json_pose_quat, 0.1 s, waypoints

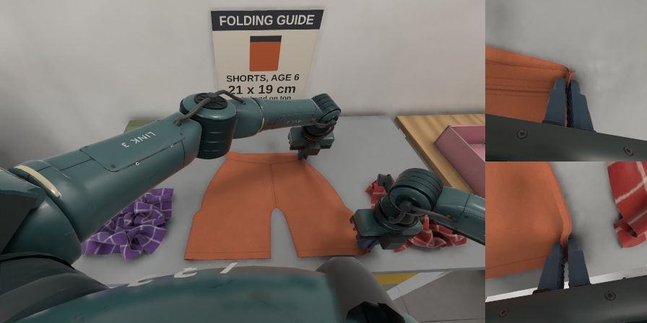R 410 -151 795, 0 -1 -100, 40 -92 1, 7. L 631 44 797, 23 9 -97, 41 -91 2, 5. Base. Head 22 48. Camera 101 30 1319, 62 25 -74, 37 -93 0
{"right": {"position": [0.410, -0.151, 0.795], "rotation": [0.003, 0.979, 0.204, 0.001], "gripper": 0.007}, "left": {"position": [0.631, 0.044, 0.797], "rotation": [0.018, -0.970, -0.209, -0.122], "gripper": 0.005}, "base": [0.000, 0.000, 0.000], "head": [0.383, 0.837]}

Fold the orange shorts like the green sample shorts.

{"right": {"position": [0.411, -0.152, 0.791], "rotation": [0.005, 0.979, 0.204, 0.003], "gripper": 0.005}, "left": {"position": [0.631, 0.046, 0.795], "rotation": [0.023, -0.971, -0.207, -0.119], "gripper": 0.004}, "base": [0.000, 0.000, -0.001], "head": [0.380, 0.836]}
